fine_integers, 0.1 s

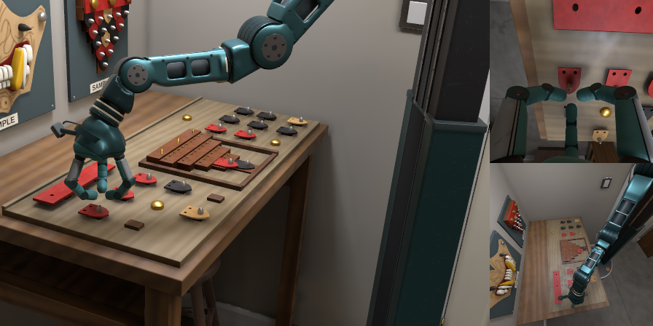R 574 233 57, -1 0 -100, -77 -64 1, 19, tips 0 -17 136, 16 9 136, -15 9 137. Base. Camera 329 1295 601, -2 -92 -39, -100 -1 7
57394,23337,5684,28433,-13280,-90,1864,0,-1715,13641,1560,901,13629,-1532,885,13656,0,0,0

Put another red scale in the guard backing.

57522,23505,5328,28486,-13296,-39,1874,0,-1787,13564,1494,889,13572,-1478,880,13582,-2,0,5
